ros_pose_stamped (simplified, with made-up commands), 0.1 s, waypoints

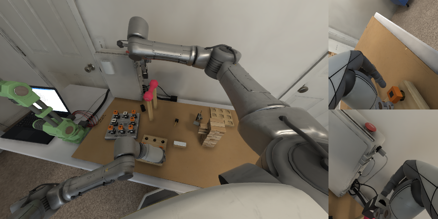R 750 -104 380, 0 0 -100, 95 -32 0, 11, tips 16 32 134, 17 70 135, 7 49 67, -11 47 60. L 338 -56 88, 32 -19 -93, 51 86 0, 17, tips 15 -27 134, 17 -75 135, 7 -47 80, -11 -43 71. Base. Head -18 48. Camera 131 -24 701, 63 -21 -74, -31 -95 0
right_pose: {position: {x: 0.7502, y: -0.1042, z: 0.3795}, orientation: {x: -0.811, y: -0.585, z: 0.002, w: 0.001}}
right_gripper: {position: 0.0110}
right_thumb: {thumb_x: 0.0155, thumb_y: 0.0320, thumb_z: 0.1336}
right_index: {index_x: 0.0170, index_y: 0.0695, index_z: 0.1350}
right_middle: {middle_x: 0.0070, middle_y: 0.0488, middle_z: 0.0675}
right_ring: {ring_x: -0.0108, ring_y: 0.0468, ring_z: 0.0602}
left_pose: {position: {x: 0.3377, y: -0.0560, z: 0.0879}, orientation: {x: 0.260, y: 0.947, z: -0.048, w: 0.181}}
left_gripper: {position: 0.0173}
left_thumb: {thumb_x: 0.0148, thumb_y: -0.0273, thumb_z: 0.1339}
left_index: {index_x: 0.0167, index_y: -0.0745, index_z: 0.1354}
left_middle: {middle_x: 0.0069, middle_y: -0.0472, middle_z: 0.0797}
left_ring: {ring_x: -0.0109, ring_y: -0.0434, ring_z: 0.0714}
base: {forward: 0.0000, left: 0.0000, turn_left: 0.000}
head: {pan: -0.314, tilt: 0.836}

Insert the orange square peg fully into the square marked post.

right_pose: {position: {x: 0.7418, y: -0.0236, z: 0.3306}, orientation: {x: -0.811, y: -0.586, z: -0.002, w: 0.001}}
right_gripper: {position: 0.0000}
right_thumb: {thumb_x: 0.0172, thumb_y: 0.0482, thumb_z: 0.1288}
right_index: {index_x: 0.0192, index_y: 0.0537, index_z: 0.1302}
right_middle: {middle_x: 0.0070, middle_y: 0.0480, middle_z: 0.0683}
right_ring: {ring_x: -0.0108, ring_y: 0.0469, ring_z: 0.0602}
left_pose: {position: {x: 0.3379, y: -0.0558, z: 0.0881}, orientation: {x: 0.260, y: 0.947, z: -0.049, w: 0.181}}
left_gripper: {position: 0.0166}
left_thumb: {thumb_x: 0.0153, thumb_y: -0.0278, thumb_z: 0.1339}
left_index: {index_x: 0.0167, index_y: -0.0738, index_z: 0.1353}
left_middle: {middle_x: 0.0069, middle_y: -0.0473, middle_z: 0.0799}
left_ring: {ring_x: -0.0109, ring_y: -0.0435, ring_z: 0.0715}
base: {forward: 0.0001, left: -0.0004, turn_left: 0.000}
head: {pan: -0.309, tilt: 0.833}
